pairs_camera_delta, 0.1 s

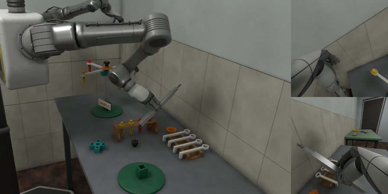R 50 47 1239, 53 63 56, 53 27 -81, 14, tips 16 36 134, 25 66 135, 7 66 135, -11 46 60. L -177 -392 1614, -5 92 39, -80 19 -57, 104, tips 9 10 133, 25 -112 135, 7 -113 135, -11 -113 131. Base. Camera 705, 5 -92 -39

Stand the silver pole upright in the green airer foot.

R: position x=-8 y=+13 z=-57 rotation rx=+1.3 ry=+20.2 rz=-0.7 grip=-14 thumb thumb_x=+3 thumb_y=+28 thumb_z=-12 index index_x=-1 index_y=-15 index_z=-5 middle middle_x=-1 middle_y=-13 middle_z=-6 ring ring_x=+0 ring_y=-1 ring_z=+0 | L: position x=+0 y=+0 z=+0 | base forward=+0 left=+0 turn_left=+0.0
